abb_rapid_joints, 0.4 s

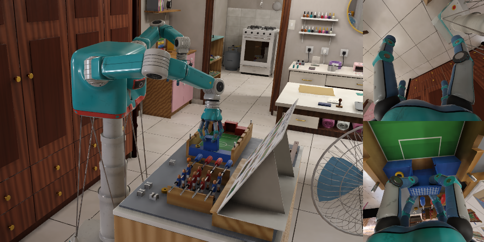R joints 98 49 -105 87 97 -76 114, 522 -265 106, 4 -24 -97, 50 -83 23, 35, tips 0 -24 123, 24 0 123, 0 25 123, -26 0 123. L joints 85 106 -78 142 -75 80 -36, 271 361 186, -1 0 -100, 0 -100 0, 126, tips 0 73 123, 73 0 123, 0 -73 123, -73 0 123. Torso joints 494. Base. Camera 649 -1681 675, -16 93 -33, 98 19 4
T_ROB_R: MoveAbsJ [97.9,49.2,-104.6,87.0,97.0,-75.8,113.6], vmax, fine, tool0;
T_ROB_R: g_MoveTo 35.2;
T_ROB_R: Set_thumb [0.0,-23.7,122.8];
T_ROB_R: Set_index [24.5,0.0,122.6];
T_ROB_R: Set_middle [0.0,24.9,122.8];
T_ROB_R: Set_ring [-25.5,0.0,123.3];
T_ROB_L: MoveAbsJ [84.6,105.7,-77.9,142.4,-74.8,80.3,-36.2], vmax, fine, tool0;
T_ROB_L: g_MoveTo 126.1;
T_ROB_L: Set_thumb [0.0,72.7,123.1];
T_ROB_L: Set_index [72.8,0.0,123.1];
T_ROB_L: Set_middle [0.0,-72.8,123.1];
T_ROB_L: Set_ring [-72.8,0.0,123.1];
Set_torso [494.2];
Set_base [0.0,0.0,0.0];

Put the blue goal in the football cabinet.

T_ROB_R: MoveAbsJ [97.4,44.3,-105.1,80.4,99.1,-80.5,110.5], vmax, fine, tool0;
T_ROB_R: g_MoveTo 35.5;
T_ROB_R: Set_thumb [0.0,-23.1,122.8];
T_ROB_R: Set_index [24.2,0.0,122.7];
T_ROB_R: Set_middle [0.0,25.0,122.7];
T_ROB_R: Set_ring [-24.5,0.0,123.0];
T_ROB_L: MoveAbsJ [84.6,105.7,-77.9,142.5,-74.8,80.3,-36.1], vmax, fine, tool0;
